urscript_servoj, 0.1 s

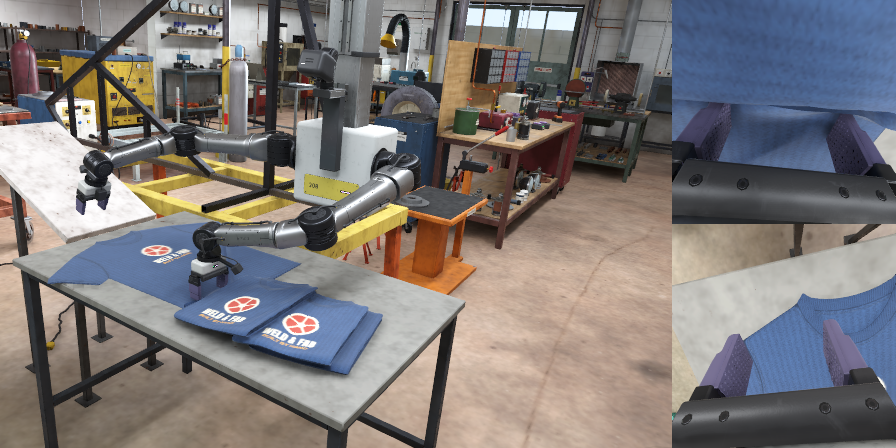R joints 86 80 -97 69 73 -78 -92, 443 -749 150, -2 -34 -94, -100 9 -1, 70. L joints 71 -12 -96 61 74 -80 -20, 489 -176 20, 0 0 -100, 100 -10 0, 94. Torso joints 319. Base. Camera 1614 827 762, -84 -44 -32, -48 87 7
servoj([1.5046, 1.3877, -1.6885, 1.1978, 1.2743, -1.3650, -1.6066]) # right
rq_move(65) # right
servoj([1.2413, -0.2082, -1.6675, 1.0687, 1.2980, -1.3930, -0.3511]) # left
rq_move(0) # left
set_torso([0.319])
set_base([0.000, 0.000, 0.0000])

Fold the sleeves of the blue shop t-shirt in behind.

servoj([1.5044, 1.3877, -1.6887, 1.1988, 1.2741, -1.3651, -1.6055]) # right
servoj([1.2424, -0.1726, -1.6655, 1.1125, 1.2936, -1.3958, -0.3344]) # left
set_base([0.000, 0.000, 0.0002])
